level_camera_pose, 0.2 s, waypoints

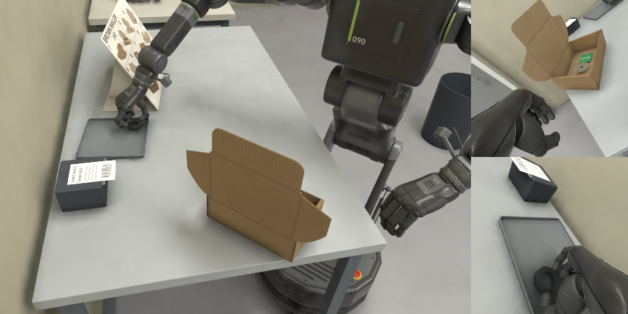R -303 739 1008, 0 100 0, -75 0 -67, 25, tips 16 20 106, 16 75 108, 6 45 63, -10 42 56, -22 42 51. L 369 613 522, -10 99 -2, 97 11 21, 21, tips 15 -29 124, 21 -65 125, 4 -65 125, -12 -66 121, -27 -68 109. Base. Camera 1551, 3 65 76, 100 -4 0
R424685502500600500425500433025t500500500i500500500m500500500r500500500l500500500 L592653380490599498597511521021t500500500i500500500m500500500r500500500l500500500 B500500500

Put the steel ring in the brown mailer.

R424682502500600500425500433010t500506498i501492498r500499500l501499501 L592653380490599498597511521022m500499500l500501500
